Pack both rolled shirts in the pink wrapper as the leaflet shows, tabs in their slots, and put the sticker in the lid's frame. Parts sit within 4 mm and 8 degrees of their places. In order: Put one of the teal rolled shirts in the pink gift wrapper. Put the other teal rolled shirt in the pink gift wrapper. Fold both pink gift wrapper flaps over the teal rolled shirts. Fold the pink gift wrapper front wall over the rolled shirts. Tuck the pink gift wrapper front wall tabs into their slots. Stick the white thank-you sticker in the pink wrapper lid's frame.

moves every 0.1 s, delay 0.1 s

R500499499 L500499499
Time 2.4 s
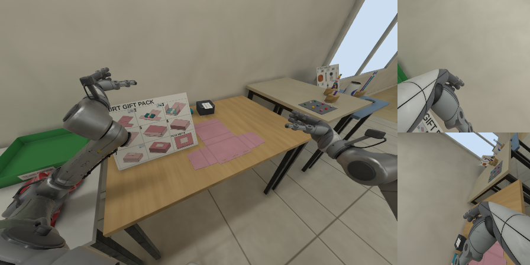C539 R589569355423493563562513577104t509490633i525612635m507613635r489613631e633616234 L428536375541494591591514461104t509510633i525388635m507387635r489387631e377607295 E515538

R500497499 L500497499
R500492499e500493501 L500492499e501493501
R500485499e500485500 L500484498e501485500
R500477498e500478501 L500477498e501479500
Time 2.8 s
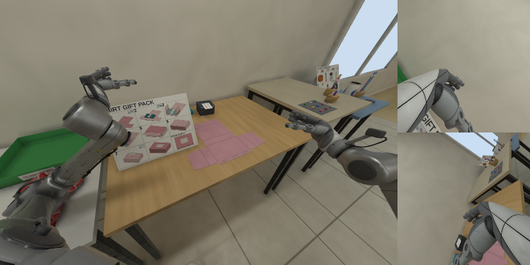C539 R589568355423493563562513577104t509490633i525612635m507613635r489613631e633616234 L428535375541494591591514461104t509510633i525388635m507387635r489387631e377606296 E515538

R500473498e501476503 L500473498e501476503
R500471499e501476504 L500472499e501475505
R500475499e500477503 L500475499e500477503
R499478499e500479501 L499478499e500479500
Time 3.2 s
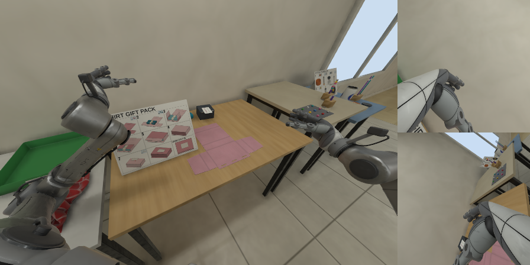C539 R589567355423493563562514577104t509490633i525612635m507613635r489613631e633615234 L428534375541494591591514461104t509510633i525388635m507387635r489387631e377605297 E515538

R499479499e500479500 L499479498e500480500
R500479499e500479501 L500479498e501480500
R500478499e500479501 L500478499e501479501
R500478499e499479501 L500478499e501479501
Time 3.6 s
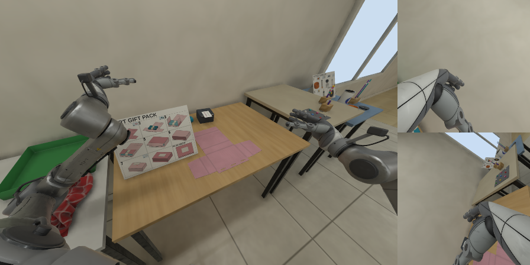C539 R589567355423493563562513577104t509490633i525612635m507613635r489613631e633615234 L428534375541494591591514461104t509510633i525388635m507387635r489387631e377605297 E515538

R500478498e499479501 L500478499e501479500
R500479498e499479500 L500479498e501480499
R500483498e499480498 L500483498e500482496
R500490499e499487499 L500490499e500489496
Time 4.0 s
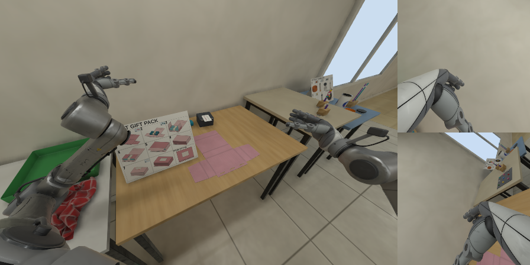C539 R589568355423493563562513577104t509490633i525612635m507613635r489613631e633616234 L428535375541494591591514460104t509510633i525388635m507387635r489387631e377606296 E515538

hold
L500499499
hold
hold
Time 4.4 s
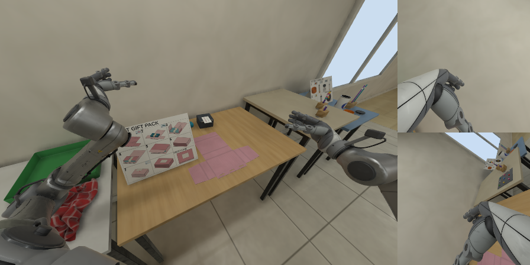C539 R589569355423493563562513577104t509490633i525612635m507613635r489613631e633616233 L428536375541494591591514461104t509510633i525388635m507387635r489387631e377607295 E515538

hold
B502499501
B508498505
B516496510
L501500502 B525493516
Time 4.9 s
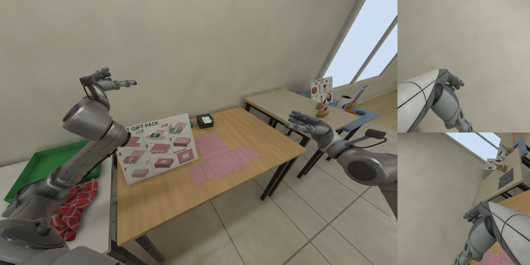C538 R589568355423493563562513577104t509490633i525612635m507613635r489613631e634616236 L428535375541494591591514461104t509510633i525388635m507387635r489387631e377607297 E515538

B533490521
B541489525
B548488529
B553486532
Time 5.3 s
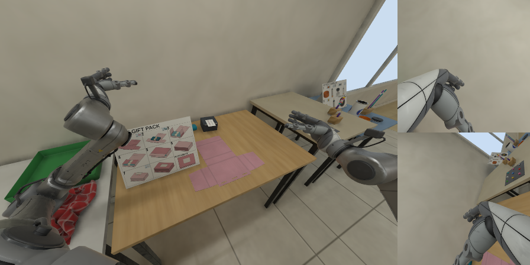C538 R589569355423493563562513577104t509490633i525612635m507613635r489613631e634616238 L428536376541494591591514461104t509510633i525388635m507387635r489387631e377607297 E515538

B557485536
B559485537
B562484538
B562484538
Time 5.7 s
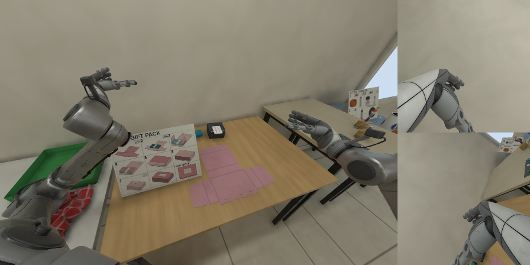C538 R589569355423493563562513577104t509490633i525612635m507613635r489613631e633616234 L428536375541494591591514461104t509510633i525388635m507387635r489387631e377606296 E515538

R499499499 B560485538
B558485536
B555485534
B549487531
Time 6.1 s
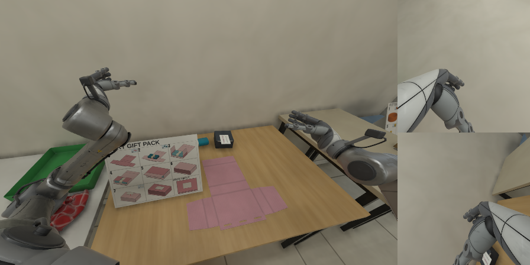C539 R589569355423493563562513577104t509490633i525612635m507613635r489613631e634616237 L428536375541494591591514461104t509510633i525388635m507387635r489387631e377606296 E515538

B543489527
B536490522
B529492517
B520494512
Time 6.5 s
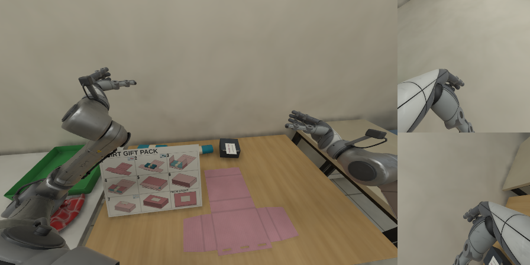C539 R589569354423493563562514577104t509490633i525612635m507613635r489613631e633616234 L428536375541494591591514460104t509510633i525388635m507387635r489387631e377606295 E515538

B511497507
hold
hold
hold
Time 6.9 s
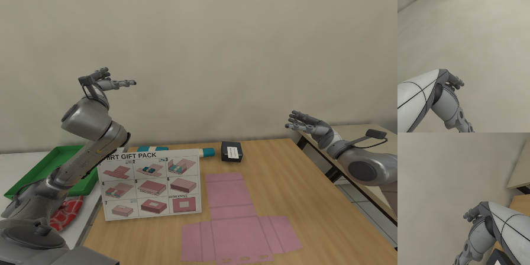C539 R589568354423493563562513577104t509490633i525612635m507613635r489613631e632616233 L428535374541494591591514461104t509510633i525388635m507387635r489387631e376606295 E515538

hold
hold
hold
hold
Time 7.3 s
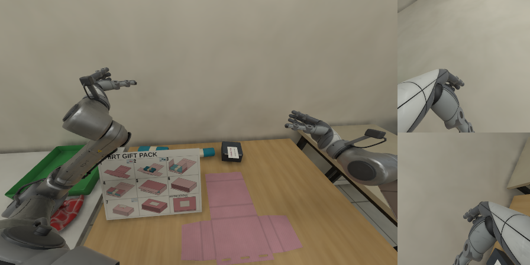C539 R589569355423493563562513577104t509490633i525612635m507613635r489613631e633616233 L428536375541494591591514461104t509510633i525388635m507387635r489387631e377606295 E515538

hold
hold
hold
L494510502499502502500t500498501i500502501m500502500r500502500
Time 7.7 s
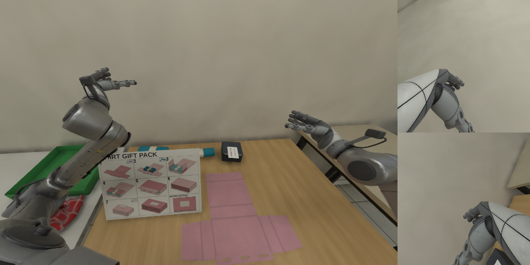C539 R589569355423493563562513577104t509490633i525612635m507613635r489613631e633616234 L428536375541494591591514461104t509510633i525388635m507387635r489387631e377606295 E515538

L487522505497504505500t501495501i500505501m500505500r500505500
L480534508496506508500t501492500i500508500m500508500r500508500e482510454
L476541510495507509500t502491500i500508499m500510500r500510500e481508448
L475545510495507509500t502490500m500511500r500511500e483505449
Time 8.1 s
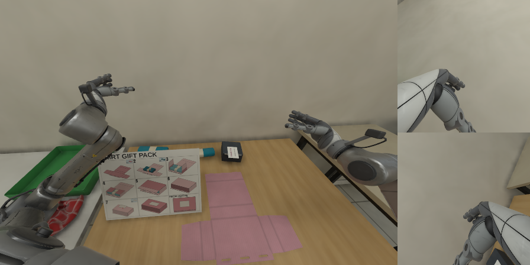C539 R589569355423493563562513577104t509490633i525612635m507613635r489613631e633616233 L423546378547502588587520454091t510503634i525396637m506394635r489394631e370610279 E515538

L475545511494507509500t501496500i500502499m500505500r500505500
L476545512494507510500t501495500i500504500m500505500r500505500
L476544512494507510500m500501500
L475545511495507510500t500487500i500508501m500504500r500502500e490492474
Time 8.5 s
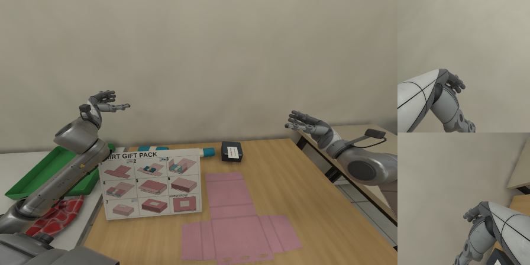C538 R589568355423493563562513577104t509490633i525612635m507613635r489613631e633616234 L414563383554514583579526444079t511496634i525400635m506402635r489402631e366610265 E515538

L475544511495507510500t500499500i500501500m500501500
L476545511494508510500i500501500
L476544512494508509500i500498500
L476543512494507510500
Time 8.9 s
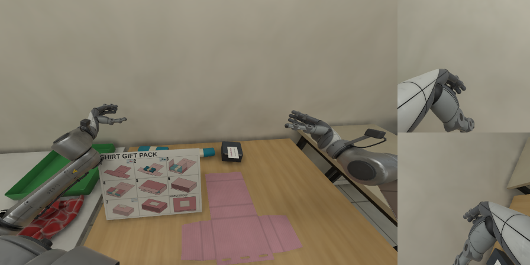C538 R589568355423493563562513577104t509490633i525612635m507613635r489613631e633616234 L403585388560531574566532433071t512492634i525405635m506404635r489404631e361605255 E515538

L476544512494507510500t500501500
L477544512494507510500
L477544512494507510500
L478543512494507510500
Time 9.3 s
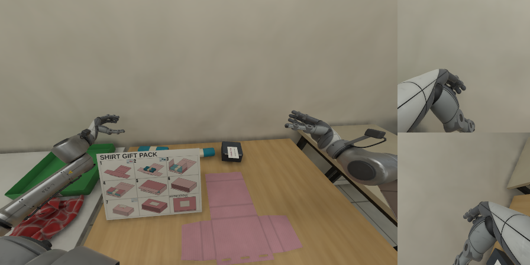C538 R589568355423493563562513577104t509490633i525612635m507613635r489613631e633616234 L393605394562545564554535423073t511493634i525404636m506404635r489404631e358600257 E515538

L481544512494507511500
L490543512493508512500
L502540512492509513500
L520532511492509513500
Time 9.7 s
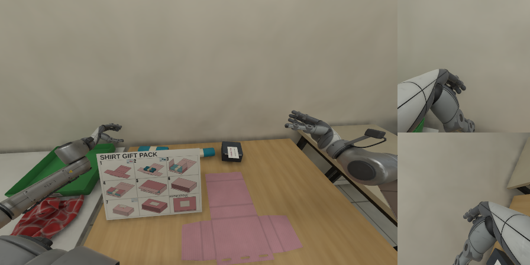C539 R589568355423493563562513577104t509490633i525612635m507613635r489613631e633616234 L388624399561560552539535415073t511493634i525404636m506404635r489404631e357593267 E515538

L536524509492509513500
L547516506493509513500
L551511504494508511500
L551510503494507510500
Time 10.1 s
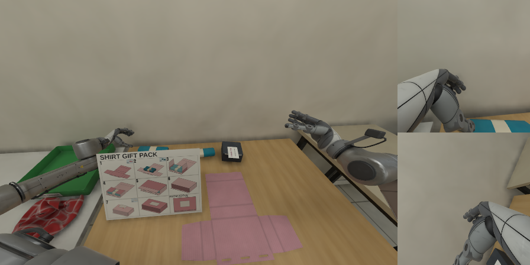C539 R589569355423493563562513577104t509490633i525612635m507613635r489613631e633616233 L403636402555575537521531407073t511493634i525404636m506404635r489404631e358586279 E515538

L546513503495506509500e509482536
L530520502497504506500e510497524
L512524500e509513510
L503517498499501500500e506514503
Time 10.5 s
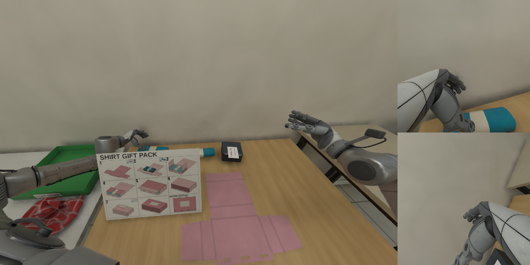C539 R589569355423493563562514577104t509490633i525612635m507613635r489613631e632616233 L418644403549582529511527404073t511493634i525404636m506404635r489404631e361585288 E515538

L500506498
hold
hold
hold
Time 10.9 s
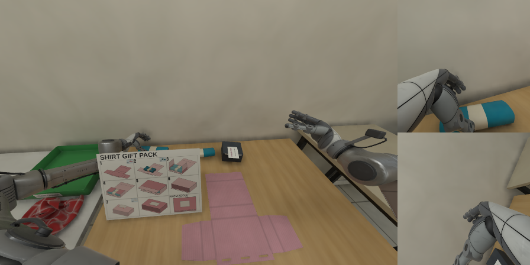C539 R589568355423493563562513577104t509490633i525612635m507613635r489613631e633616233 L418647403549582528511527404073t511493634i525404636m506404635r489404631e362586288 E515538

hold
L500498498
L501497498
hold
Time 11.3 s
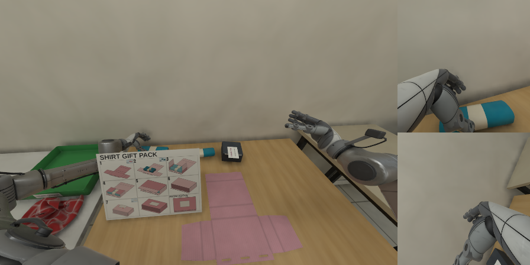C539 R589568355423493563562513577104t509490633i525612635m507613635r489613631e633616233 L418646403549582528511526404073t511493634i525404636m506404635r489404631e362586288 E515538

hold
hold
L500506499
L501514499
L502520500
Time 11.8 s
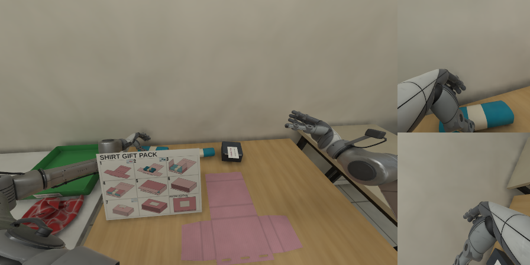C539 R589568355423493563562513577104t509490633i525612635m507613635r489613631e633616233 L418648403549582528511526404073t511493634i525404636m506404635r489404631e363589288 E515538

L502520501
L501520500
L501517500
L501510499
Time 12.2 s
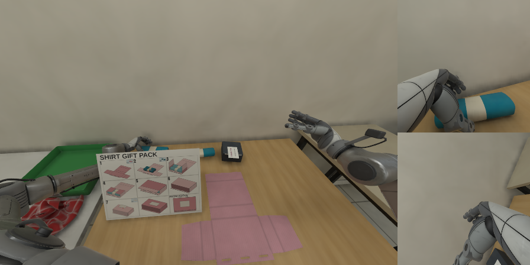C539 R589569355423493563562513577104t509490633i525612635m507613635r489613631e633616233 L418657403549582528511526404073t511493634i525404636m506404635r489404631e366596288 E515538

hold
hold
hold
Lt501496500i500502500m500503500r500504500
Lt501495500i500503500m500505500r500505500
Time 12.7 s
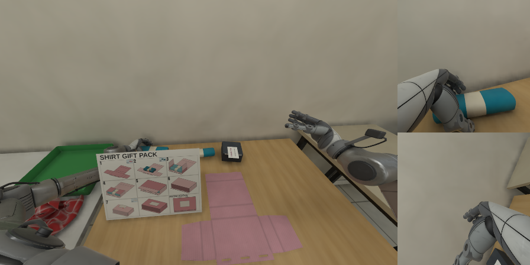C539 R589568355423493563562513577104t509490633i525612635m507613635r489613631e633616233 L419659404549582528511526404073t511493634i525404636m506404635r489404631e367597287 E515538

Lt501495500i500503500m500505500r500505500
Lt501495500i500504500m500505500r500505500
Lt501496500m500505500r500499500
Lt501496500i500504500m500505500r500498500
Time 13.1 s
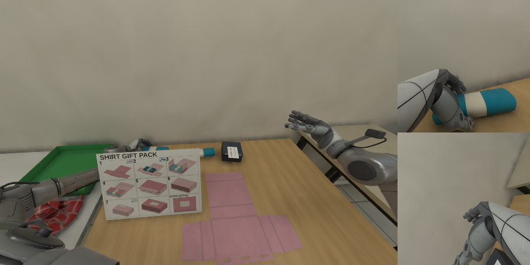C539 R589568355423493563562513577104t509490633i525612635m507613635r489613631e633616233 L419659404549582528511526404060t513486634i525409636m506411635r489409631e367597287 E515538

Lt501496500i500504500m500505500r500498500
Lt500501500i500504500m500499500
Li500504500m500499500
Li500505500
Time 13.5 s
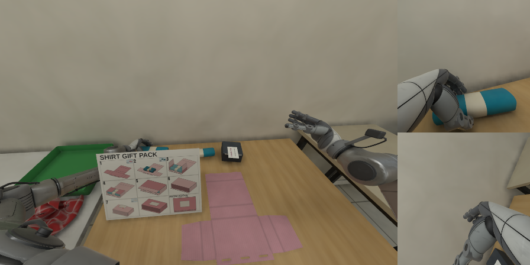C539 R589568355423493563562513577104t509490633i525612635m507613635r489613631e633616233 L419659404549582528511526404057t513486634i525414636m506411636r489407631e367597287 E515538

Li500505500
Li500506500
Li500502500
Lt500492500i500504499m500503499r500501500
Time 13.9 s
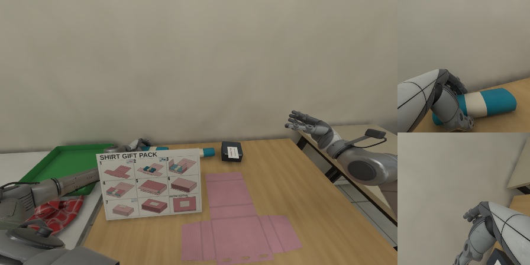C539 R589568355423493563562513577104t509490633i525612635m507613635r489613631e633616233 L419659404549582528511526404056t513487634i525418636m506412636r489407631e367597287 E515538

Lt501484498i499508498m500505499r500502500
Lt501479497i499511498m500506499r500503500
L500492499t501481497i499511498r500503500
L500480500t501480497i499513498m500508499r500503500
L500468499t501480497
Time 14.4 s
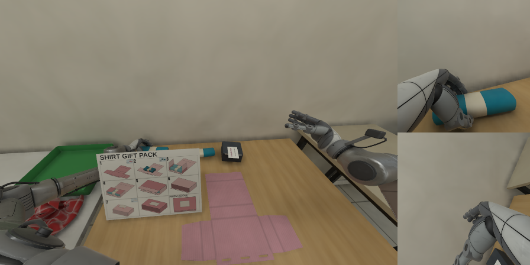C539 R589568355423493563562513577104t509490633i525612635m507613635r489613631e633616233 L419657403549582528511526404051t513483634i525419635m506413635r489409631e365595288 E515538

L500460497t501480497r500503500
L500455495t501479497
L499450493t501479497
L498447490t501479497m500506499
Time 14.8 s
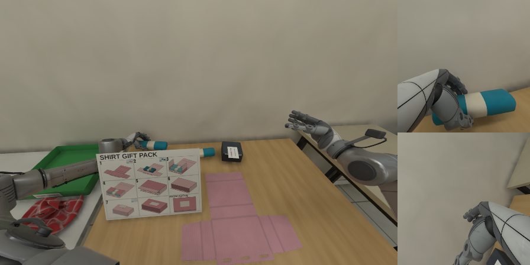C539 R589568355423493563562513577104t509490633i525612635m507613635r489613631e633616233 L419641403549582529511527404051t513484634i525420635m507414635r489411631e360579288 E515538

L497446489t501479497
L498447488t501479497
L498447489t501479496
L497446489t501479496e497444493
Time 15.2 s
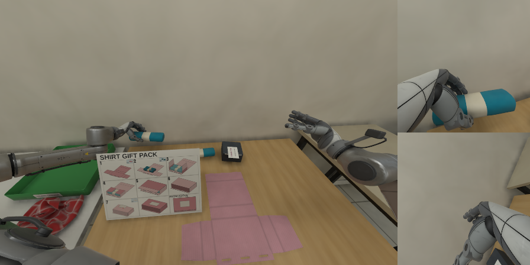C539 R589568355423493563562513577104t509490633i525612635m507613635r489613631e633616233 L417619399549582529511527404051t513484634i525420635m507414635r489411631e355558285 E515538

L497446489t501479496
L498446488t501479497
L498447488t501479497
L498451488t501479497
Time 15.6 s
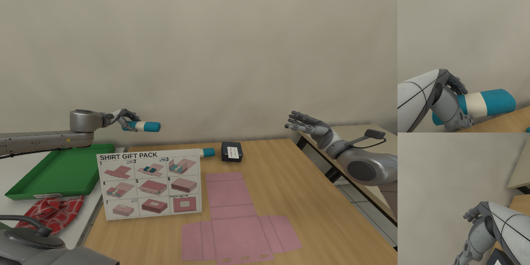C539 R589569355423493563562513577104t509490633i525612635m507613635r489613631e633616233 L416597395549582529511527404051t513484634i525420636m507414635r489411631e356535280 E515538

L498459489t500479496
L498472492t500479496
L498486495t500479496
Lt500479496
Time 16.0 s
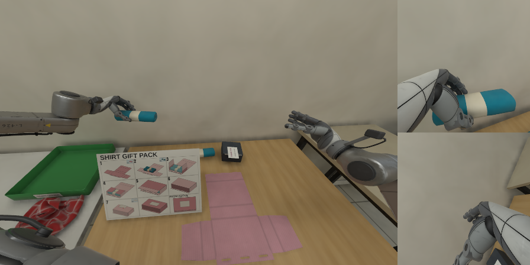C538 R589569355423493563562513577104t509490633i525612635m507613635r489613631e633616234 L416583392549582529511527404051t513484634i525420636m507414635r489411631e359524277 E515538

Lt500479497
Lt500479497
Lt500479496
Lt500479496
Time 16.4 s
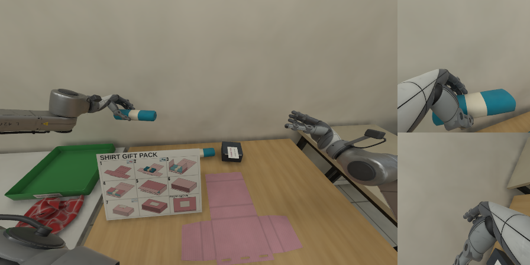C539 R589569355423493563562513577104t509490633i525612635m507613635r489613631e633616233 L416583392549582528511526404051t513484634i525420636m507414635r489411631e359523277 E515538

R499498499500499503500 Lt500479496
R494494500500497508500e498502506 Lt500479496
R487488501500495517500e497502510 Lt500479496
R482482502500492526500e494503514 Lt500479496
R478476504499488536500e491504518 Lt500479496
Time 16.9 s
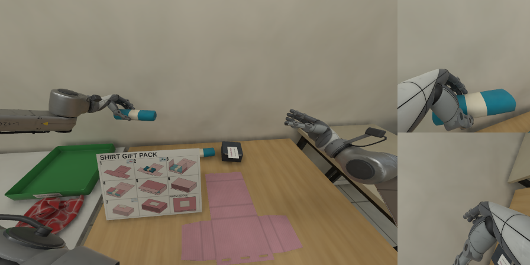C539 R585565355422480559555524580104t509490633i525612635m507613635r489613631e631617237 L416582392549582528511526404051t513484634i525420636m507414635r489411631e359523277 E515538

R477471506498485545500e489504523 Lt500479496
R479469509495482553500e487504526 Lt500479496
R483470512491480559500e484504530 Lt500479497
R487472518487478566500e481504533 Lt500479497
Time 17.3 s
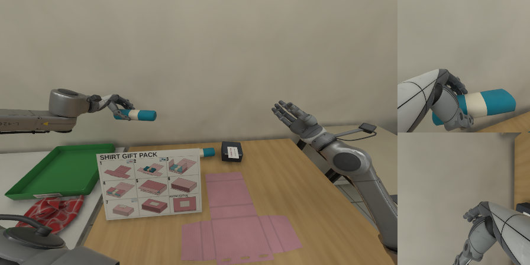C539 R577551358440434545509551586104t509490633i525612635m507613635r489613631e626618247 L416583392549582528511526404051t513484634i525420636m507414635r489411631e359523277 E515538

R489480526483476570500e478503536 Lt500479496
R490491535479474573500e476501538 Lt500479496
R488504542475473575500e474500539 Lt500479496
R482519549471473577500 Lt500479496
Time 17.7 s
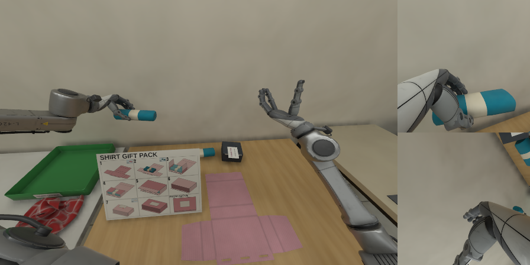C539 R575544372505418556430537560104t509490633i525612635m507613635r489613631e617619262 L416583392549582528511526404051t513484634i525420636m507414635r489411631e359523277 E515538

R472533552467475575500e472494538 Lt499479496
R460546550464478572500e474489537 Lt499479496
R449556545461481569500e474487536 Lt499479496
R441563537460485564500e472487534 Lt499479496
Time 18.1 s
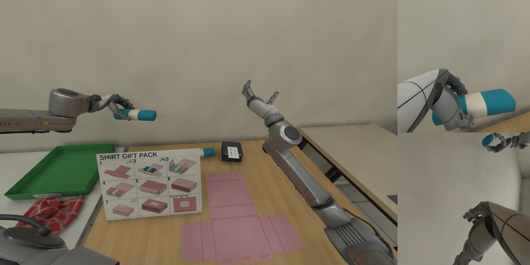C539 R563562395538483591412464530104t509490633i525612635m507613635r489613631e605617277 L416583392549582528511526404051t513484634i525420636m507414635r489411631e359523276 E515538

R435565528459490558500e473485532 Lt499479496
R434565517459495552500e473485529 Lt499479496
R437562506461499544500e475485526 Lt499479496
R442557497464502537500e477486522 Lt499479496
